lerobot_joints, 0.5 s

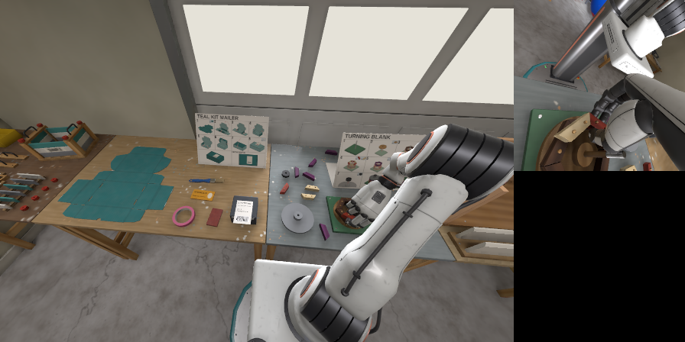R joints 37 34 100 -25 102 137, 402 -234 80, 10 18 -98, -83 55 1, 19, tips 21 46 176, 33 86 178, 8 88 178, -15 61 79, -31 60 72. Torso joints 576. Base. Camera 19 162 799, 65 6 -76, 9 -100 0
{"j1.pos": 37.5, "j2.pos": 33.9, "j3.pos": 100.4, "j4.pos": -24.6, "j5.pos": 101.6, "j6.pos": 137.4, "grip.pos": 14, "thumb_x.pos": 20.7, "thumb_y.pos": 45.9, "thumb_z.pos": 176.2, "index_x.pos": 33.3, "index_y.pos": 85.7, "index_z.pos": 178.1, "middle_x.pos": 8.4, "middle_y.pos": 87.7, "middle_z.pos": 177.7, "ring_x.pos": -14.7, "ring_y.pos": 61.2, "ring_z.pos": 79.4, "little_x.pos": -31.4, "little_y.pos": 59.9, "little_z.pos": 72.1, "t1.pos": 575.9, "forward.pos": 0.0, "left.pos": 0.0, "turn_left.pos": 0.0}

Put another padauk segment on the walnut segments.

{"j1.pos": 37.5, "j2.pos": 32.2, "j3.pos": 100.8, "j4.pos": -25.5, "j5.pos": 103.3, "j6.pos": 136.7, "grip.pos": 24, "thumb_x.pos": 21.5, "thumb_y.pos": 39.9, "thumb_z.pos": 176.3, "index_x.pos": 33.5, "index_y.pos": 93.3, "index_z.pos": 178.1, "middle_x.pos": 8.6, "middle_y.pos": 93.6, "middle_z.pos": 177.7, "ring_x.pos": -14.7, "ring_y.pos": 59.2, "ring_z.pos": 84.4, "little_x.pos": -31.4, "little_y.pos": 57.9, "little_z.pos": 76.1, "t1.pos": 575.9, "forward.pos": 0.0, "left.pos": 0.0, "turn_left.pos": 0.0}
